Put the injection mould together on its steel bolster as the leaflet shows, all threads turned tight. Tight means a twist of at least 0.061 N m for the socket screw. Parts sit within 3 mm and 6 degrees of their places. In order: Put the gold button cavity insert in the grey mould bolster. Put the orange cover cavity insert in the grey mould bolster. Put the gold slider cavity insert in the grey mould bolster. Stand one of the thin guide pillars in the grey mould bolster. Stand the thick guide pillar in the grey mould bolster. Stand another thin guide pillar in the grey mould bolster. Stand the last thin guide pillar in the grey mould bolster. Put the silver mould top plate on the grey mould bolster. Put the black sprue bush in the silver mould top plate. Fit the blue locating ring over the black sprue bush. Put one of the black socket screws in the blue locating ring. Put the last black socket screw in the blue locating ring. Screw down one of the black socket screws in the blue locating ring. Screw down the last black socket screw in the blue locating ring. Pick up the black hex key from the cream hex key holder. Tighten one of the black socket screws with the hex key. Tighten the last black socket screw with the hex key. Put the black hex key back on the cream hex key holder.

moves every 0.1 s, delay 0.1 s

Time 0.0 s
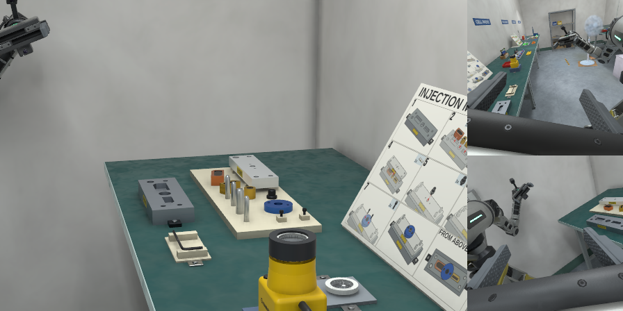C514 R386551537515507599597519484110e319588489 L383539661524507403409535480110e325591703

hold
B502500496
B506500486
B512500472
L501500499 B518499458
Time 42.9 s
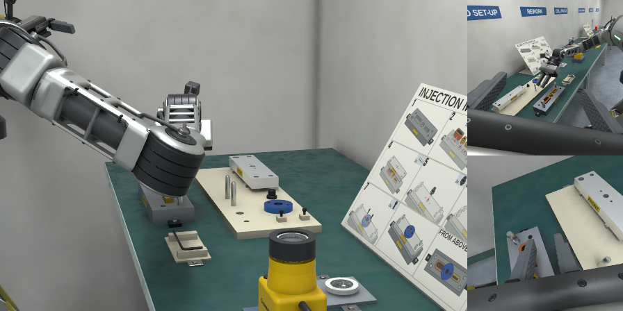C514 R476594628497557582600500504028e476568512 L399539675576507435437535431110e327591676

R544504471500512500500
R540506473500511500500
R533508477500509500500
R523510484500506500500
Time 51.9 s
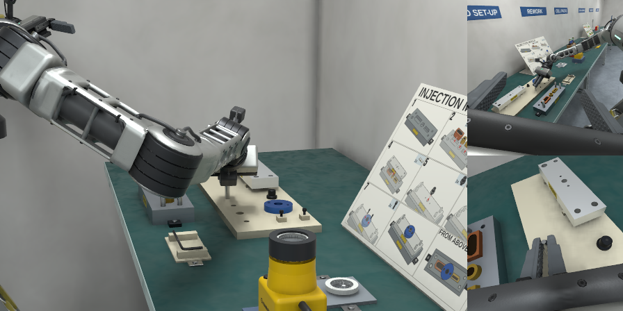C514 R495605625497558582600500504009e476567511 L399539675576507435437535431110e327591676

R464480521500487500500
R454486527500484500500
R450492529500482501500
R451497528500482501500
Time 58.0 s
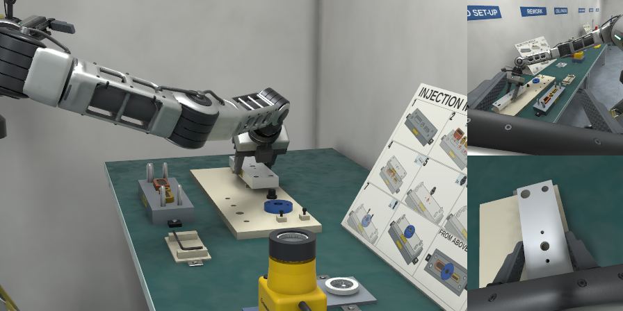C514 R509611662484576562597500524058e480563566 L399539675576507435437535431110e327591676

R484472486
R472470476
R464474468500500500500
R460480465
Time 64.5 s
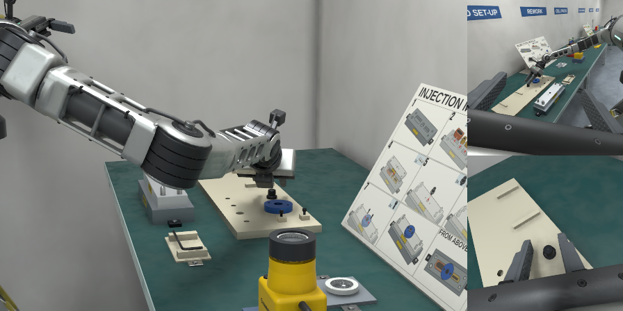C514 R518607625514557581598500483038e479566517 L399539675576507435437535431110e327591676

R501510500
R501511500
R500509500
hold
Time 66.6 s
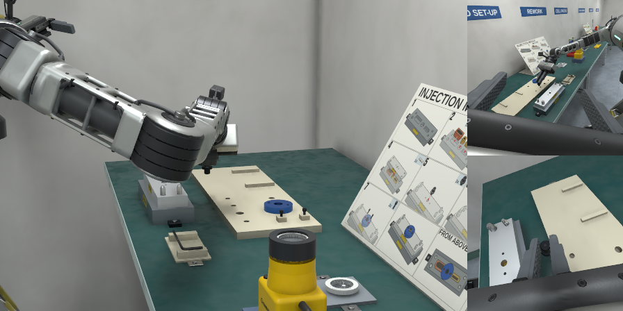C514 R482595623493557582600499509015e477561507 L399539675576507435437535431110e327591676

R453503497500489500500
R465506498500492500500
R478510499500495500500
R489508500
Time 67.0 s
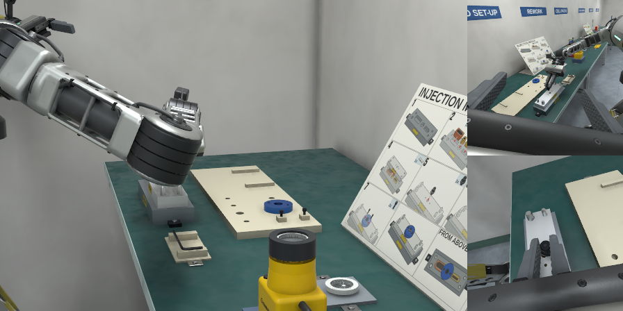C514 R465597622481558580597500523015e475562506 L398539675576507435437535431110e327591676

R497503500
hold
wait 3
R500501500
R500501501
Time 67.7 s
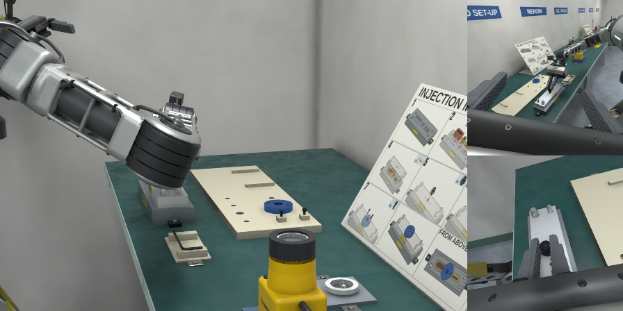C514 R463598622480558579597500524015e475563506 L399539675576507435437535431110e327591676

R500502501
R500504501
R500506500
R500506500
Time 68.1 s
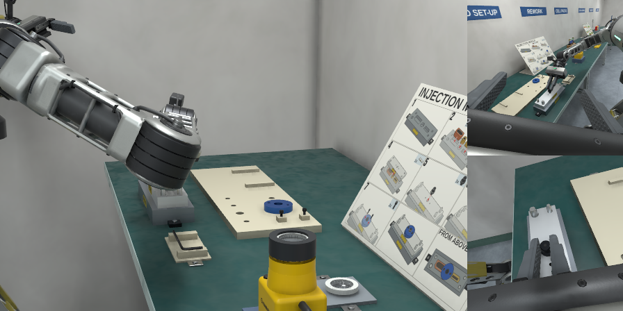C514 R463599622481558579597500524015e475564506 L399539675576507435437535431110e327591676

R500507500
R500505500
R500504499
hold
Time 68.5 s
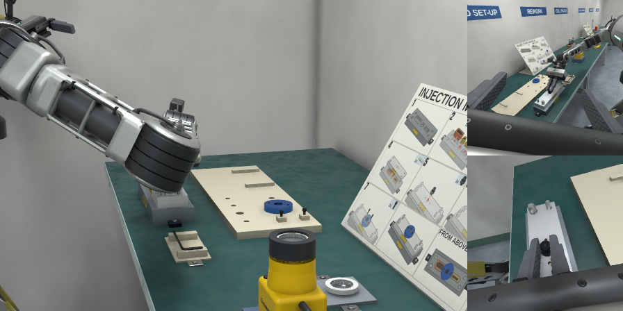C514 R463602622481557579597500524015e475565506 L399539675576507435437535431110e327591676

R500501500
hold
hold
R500501500500500500510
hold
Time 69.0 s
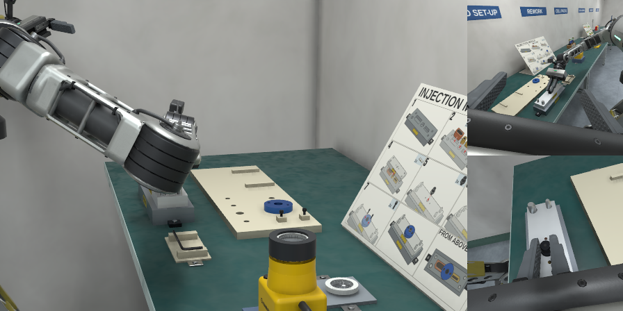C514 R463602622480557580597500524017e475565506 L399539675576507435437535431110e327591676

hold
hold
R501495500
R502486499
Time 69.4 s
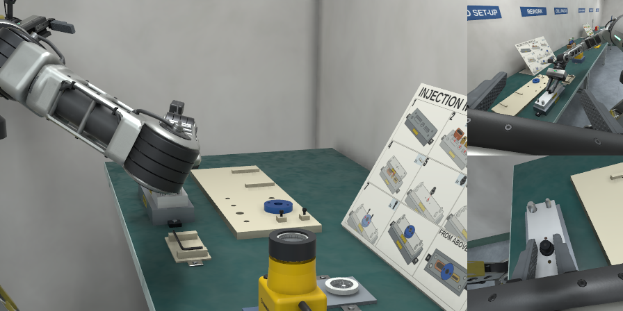C514 R463602622480557580597500524025e474565506 L399539675576507435437535431110e327591676

R512482497498500500500
R529486492496501500500
R544493488494502499540
R551499485493502498540
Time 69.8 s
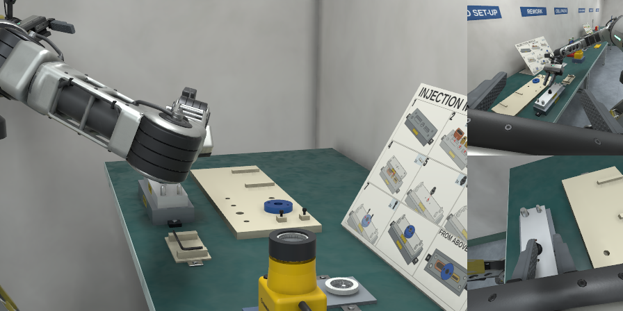C514 R472596619482561577597500523025e476561505 L399539675576507435437535431110e327591676

R553502485493502498540
R553505485493503499514
R553508486494503499500
R553511485493502498500
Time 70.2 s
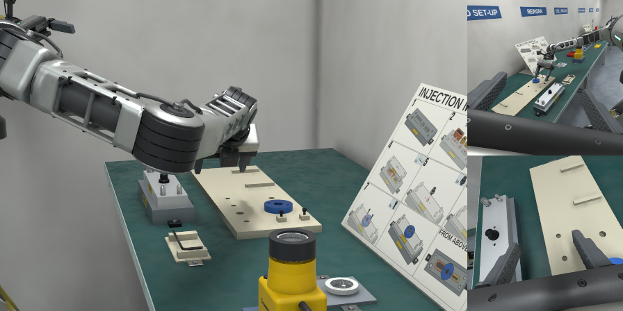C514 R495598613485569571598501519078e477558506 L399539675576507435437535431110e327591676

R551514485493502498500
R546517487494502499500
R536519490495502499500
R523519493497502499500
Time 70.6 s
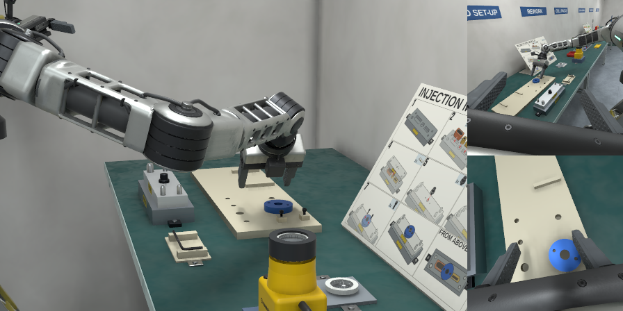C514 R516604607488575565599501517078e480559512 L399539675576507435437535431110e327591676

R512514496498501499500
R505507499
hold
hold
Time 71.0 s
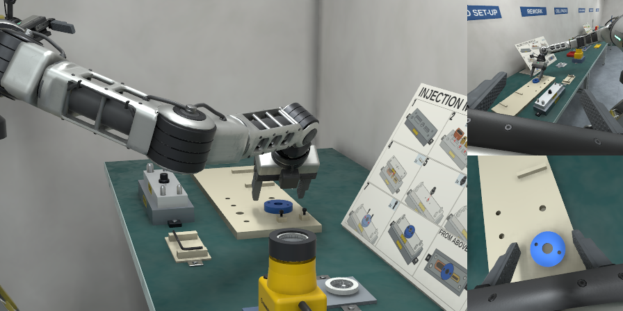C514 R520609606490577563599500516078e481560515 L399539675576507435437535431110e327591676

hold
R500505500
R500509500
R500510500
R500508500
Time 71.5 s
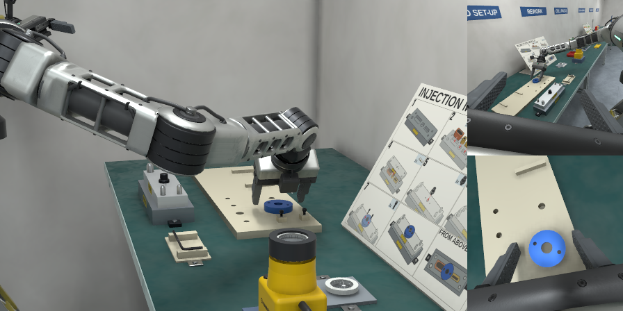C514 R520611606490577563599500516078e481561516 L399539675576507435437535431110e327591676

R500505500
R500502500500500500460
R500501500500500500460
R500500500500500500460
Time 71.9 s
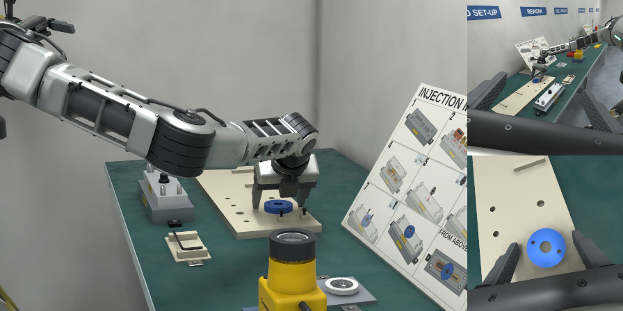C514 R520613606490577563599500516078e480562516 L399539675576507435437535431110e327591676

R500500500
hold
R500500500500500500460
R500500500500500500490
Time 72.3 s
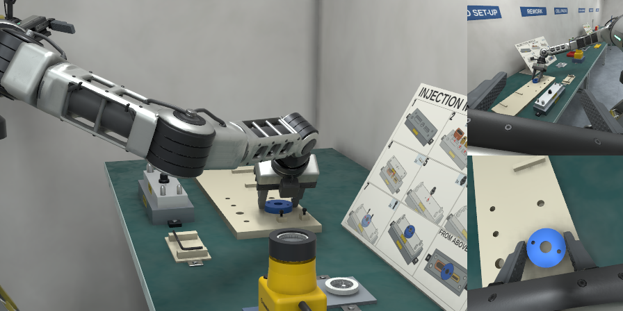C514 R520613606490577563599500516055e480562516 L399539675576507435437535431110e327591676

R500500500500500500490
R499498500500501500490e501495498
R497490501500502500500
R492480503500504500500
R480473506500510500500
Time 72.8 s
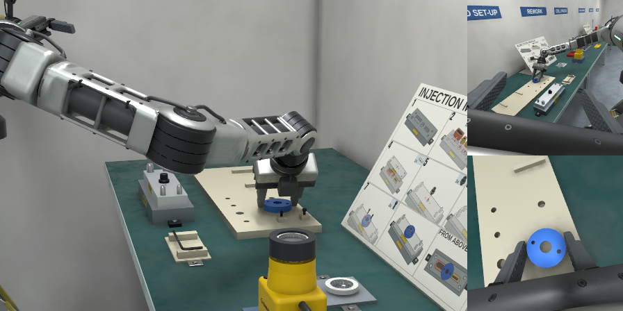C514 R520612606491577564599500515055e481560515 L399539675576507435437535431110e327591676

R468470510500516500500
R460474513500520500500
R456481514500522501500e496497490
R454486514500522501500
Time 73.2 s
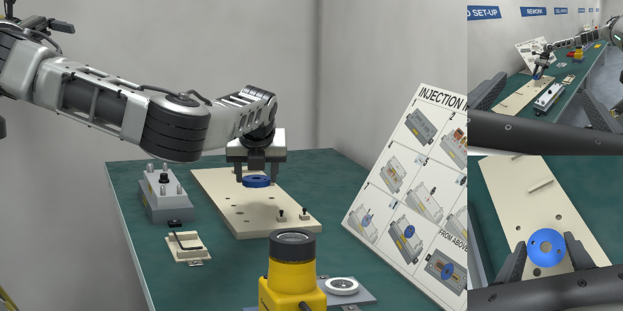C514 R508600610505577564600499493055e479555508 L399539675576507435437535431110e327591676

R454489514500523501500
R452492514500524500500
R450494514500525500500
R451497514501526500500
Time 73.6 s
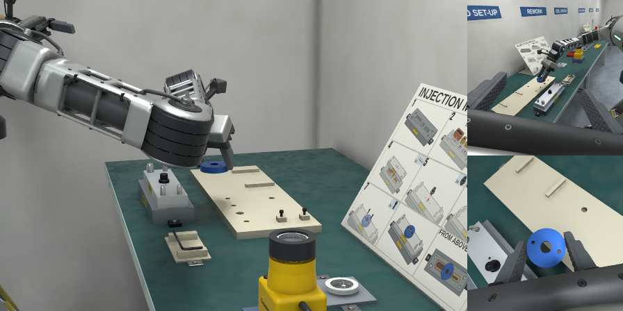C514 R487595616525577558592499461055e480558512 L399539675576507435437535431110e327591676

R454501513501525500500
R464506510501520500500
R477510506500513500500e496515536
R489510502e499504517
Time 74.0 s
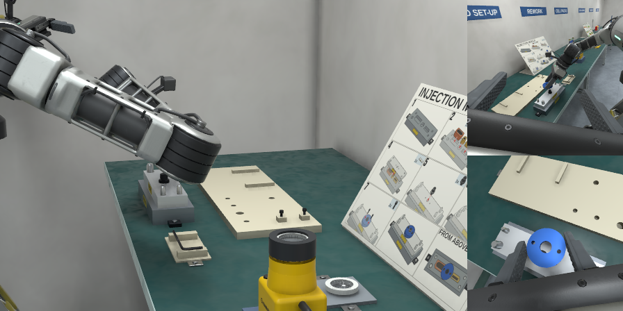C514 R468595621544576548573500432055e481570536 L399539675576507435437535431110e327591676

R496505500500502500500e501499506
R500501500e500500501
hold
R500500500
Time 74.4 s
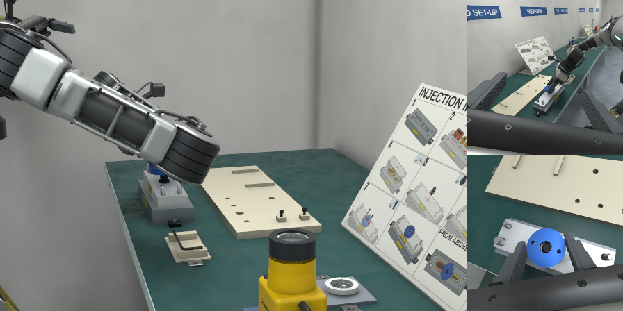C514 R465598622547576545569500428055e481571540 L399539675576507435437535431110e327591676

hold
R501501500
R501503500
R501504500
R500505500
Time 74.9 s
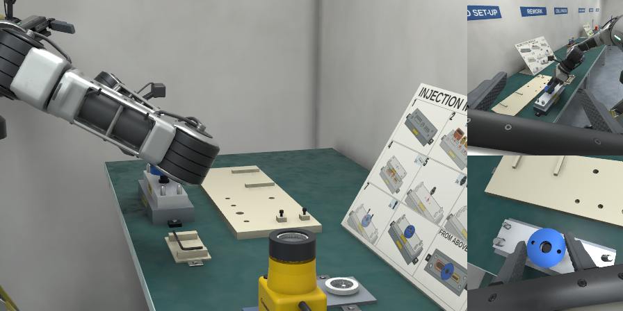C514 R465599622546576545569500428055e481572540 L399539675576507435437535431110e327591676

R500506500
R500506500
R500505500
R500505500
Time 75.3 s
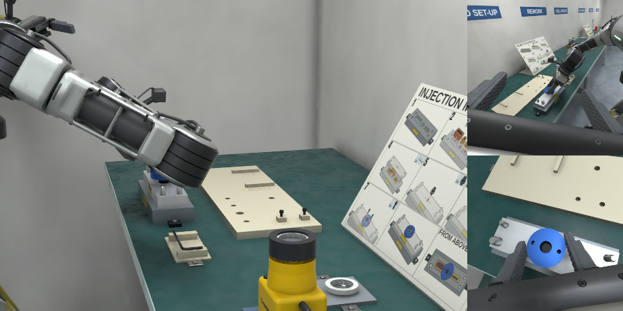C514 R465601622546576545569500428055e480573539 L399539675576507435437535431110e327591676

R500506500
R500506500
R500504500
hold
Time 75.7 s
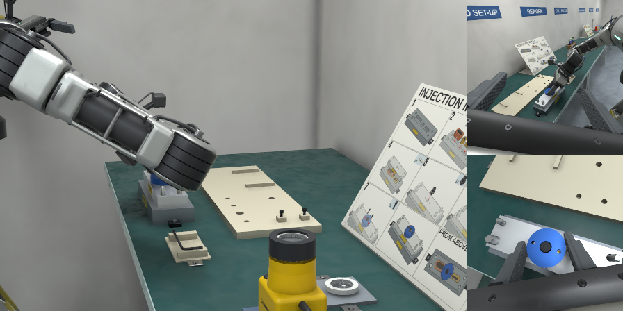C514 R465603622546576545570500428055e480574538 L399539675576507435437535431110e327591676

hold
R500501499499500500510
hold
hold
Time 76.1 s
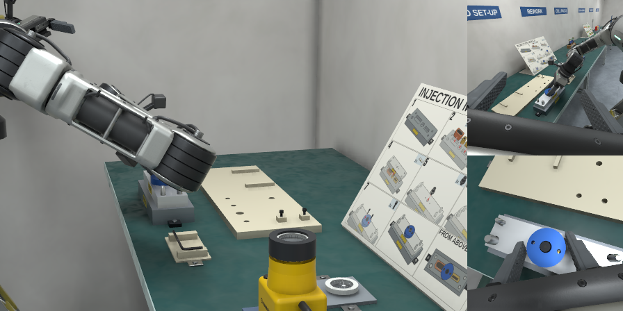C514 R465604622546577545569500428065e480574538 L399539675576507435437535431110e327591676

hold
R500497500
R502488500500501501500
R507480496499504502500e507487503
R520478487496512506500e514471501
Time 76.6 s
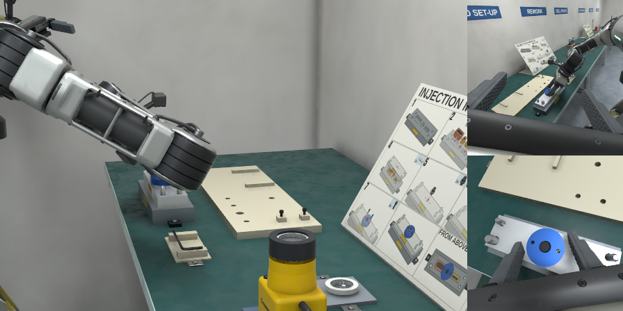C514 R466602621546577544569500428065e480573539 L399539675576507435437535431110e327591676

R533481478493521509460e517463495
R542487472492527512460e512468489
R544493470493529514470e508473483
R545498470494530516500e504481481
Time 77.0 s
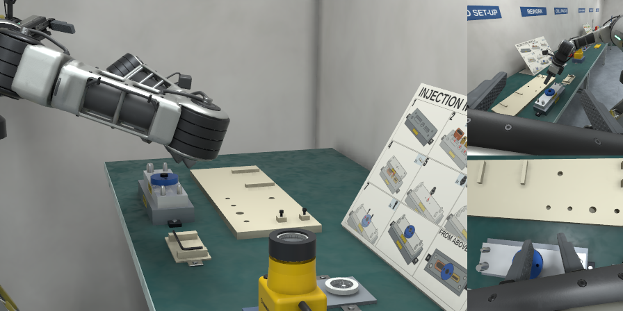C514 R478594613546586524547500412025e486560537 L399539675576507435437535431110e327591676

R545501471496530517500
R544504471498530517500
R542508472499529516500
R542512473501529516500
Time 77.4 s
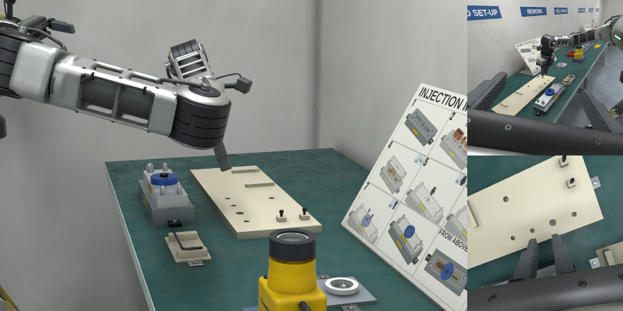C514 R498594601528596502503501400022e486555529 L399539675576507435437535431110e327591676

R540516476503528515500
R535522479504524512500
R528525484504519509500
R517523490502512505500
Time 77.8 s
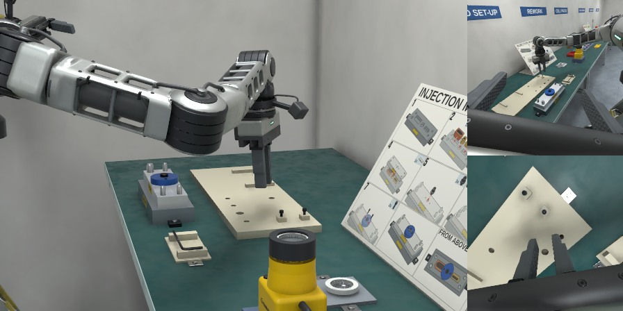C514 R515601590505600498463500407022e485556525 L399539675576507435437535431110e327591676

R508517496501505502500
R503509499
hold
hold
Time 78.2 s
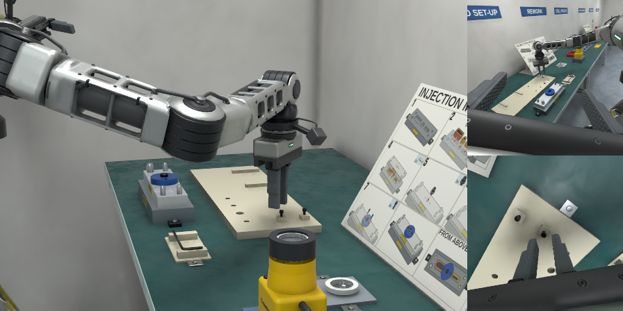C514 R520608588500600500453500412022e484559525 L399539675576507435437535431110e327591676

R500506500
R501511500
R501509500
hold
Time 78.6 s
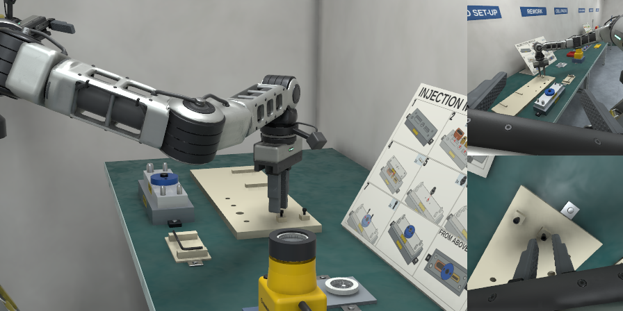C514 R520611587500600500453500412022e484560525 L399539675576507435437535431110e327591676

hold
R500500500500501500478
hold
R500500500500500500500
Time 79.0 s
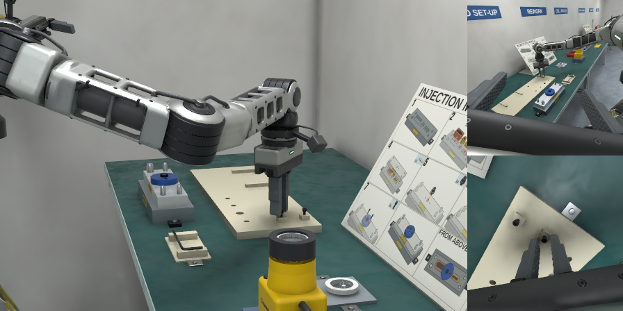C514 R520612588500600500453500412007e484560525 L399539675576507435437535431110e327591676

hold
R499499500
R498490501
R496480503
R485473510
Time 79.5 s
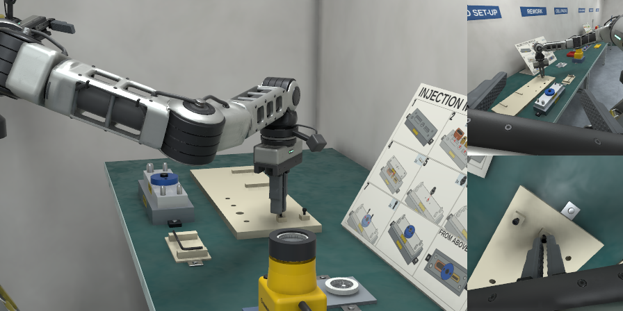C514 R520610588500600500453500412007e484559525 L399539675576507435437535431110e327591676

R472471518500501500500
R462475525
R458480529500501501500e505493516
R456486530500501501500e506489519
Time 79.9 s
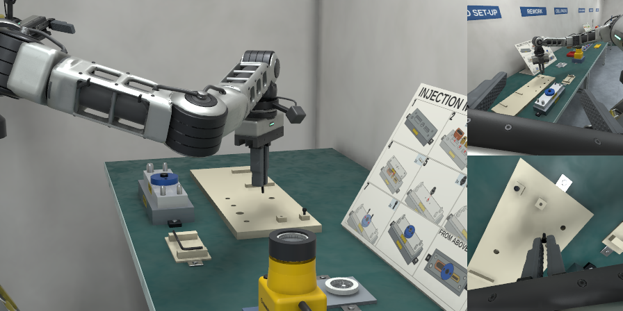C514 R509598595501600500452500412007e485557528 L399539675576507435437535431110e327591676

R455488531500501500500e507485522
R454491531500501500500e505490527
R454493531500501501500e504488529
R453496531500502501500e502491532
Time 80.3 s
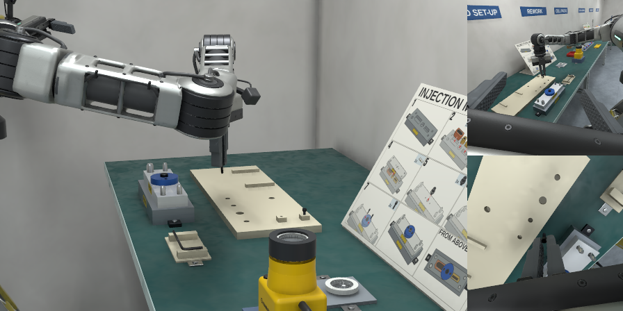C514 R489593608501600500451500413007e488552537 L399540675576507435437535431110e327591676

R454498530
R456502529
R462506526500501500500
R473510518
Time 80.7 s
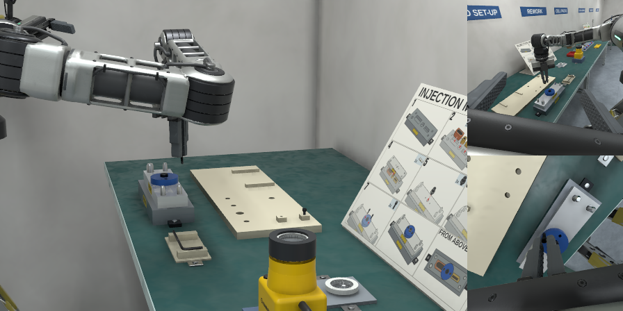C514 R470592621500600500449500414007e487550552 L399539675576507435437535431110e327591676

R484512511
R493508505
hold
hold
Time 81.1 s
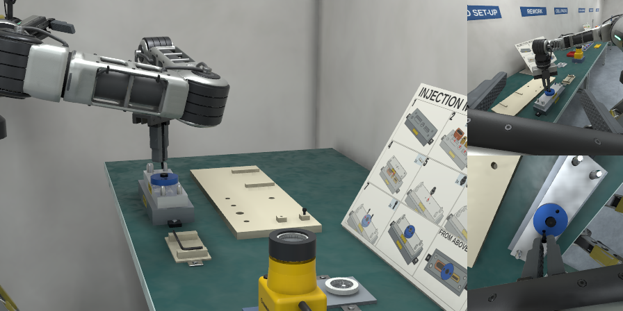C514 R461596626500600499449500414007e485553559 L399539675576507435437535431110e327591676

hold
R500502500
R500504501
R500505501
R500505500
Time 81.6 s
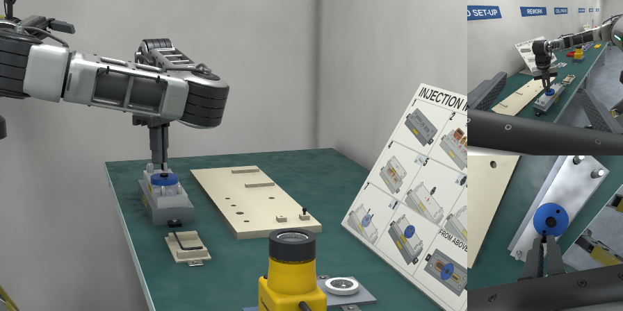C514 R461597626500600500449500414007e485553559 L399539675576507435437535431110e327591676

R500506500
R500506500
R500506500
R501505499
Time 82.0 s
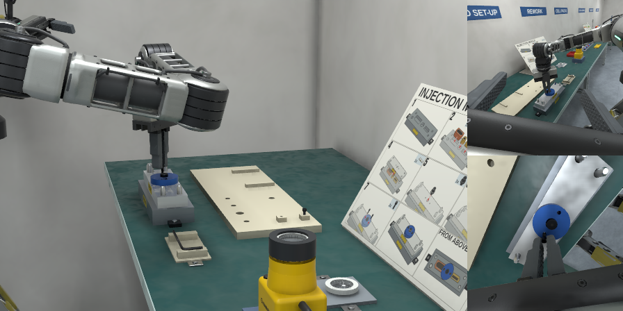C514 R461600626500600500449500414007e485555559 L399539675576507435437535431110e327591676

R501505499
R501506500
R500506500
R500503501
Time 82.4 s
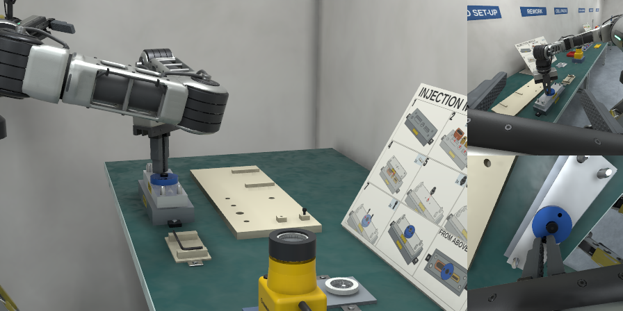C514 R461602626500600499449500414007e485556559 L399539675576507435437535431110e327591676

hold
hold
R500500500500500500500
hold
hold
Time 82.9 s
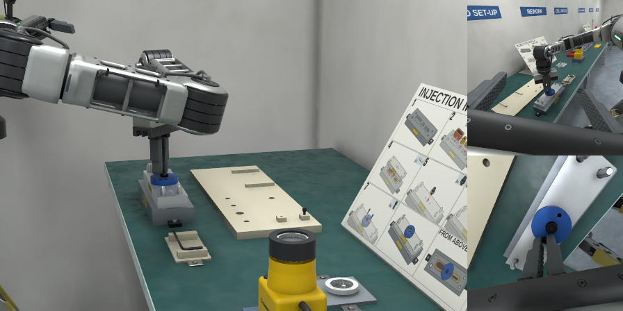C514 R461603626500600499449499414007e485556559 L399539675576507435437535431110e327591676

hold
R500500500500500500510
hold
hold
hold
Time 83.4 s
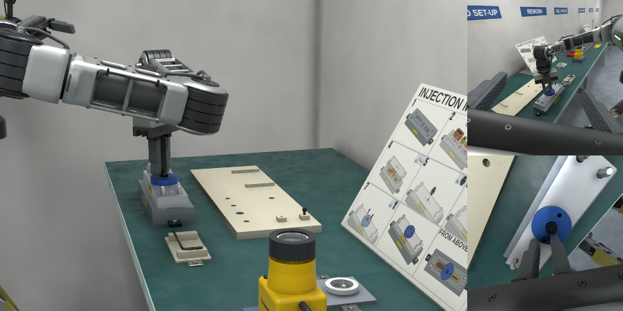C514 R461603626500600499449499414017e485556559 L399539675576507435437535431110e327591676

R502498500
R506490498501500500500
R514484494
R528486485
R542491478500499500505
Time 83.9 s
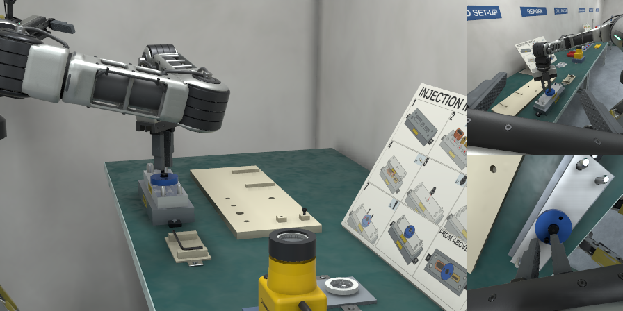C514 R464599625500600500449500414017e486554557 L399539675576507435437535431110e327591676

R549495474
R551499473500499500500
R551502473500498500500
R551504473
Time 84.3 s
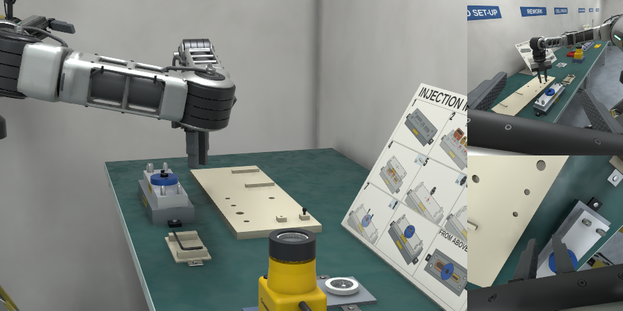C514 R484596614500600500450500414022e488551543 L399539675576507435437535431110e327591676

R551506473
R551508473499499500500
R551510474
R550512475500499499500
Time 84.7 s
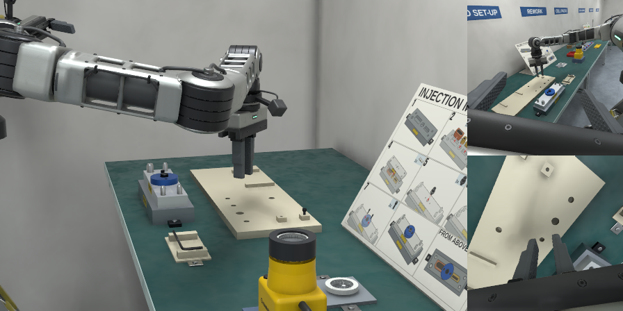C514 R506599603500600500451500413022e488550533 L399539675576507435437535431110e327591676

R546514475500499499500
R540516479
R528517485500499500500
R515514492
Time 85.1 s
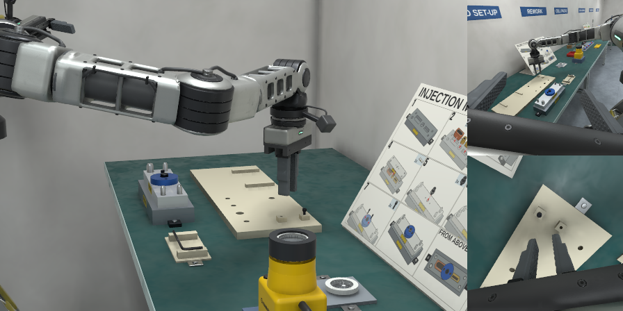C514 R526605593500600500452500412022e488550532 L399539675576507435437535431110e327591676

R506507497
R502502500500500499500
hold
hold
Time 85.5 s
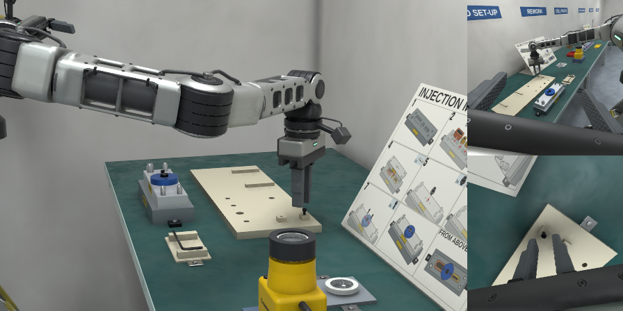C514 R531608590500600500453500412022e488551533 L399539675576507435437535431110e327591676

R500506500
R501511500
R501509500
R500503500500500500478
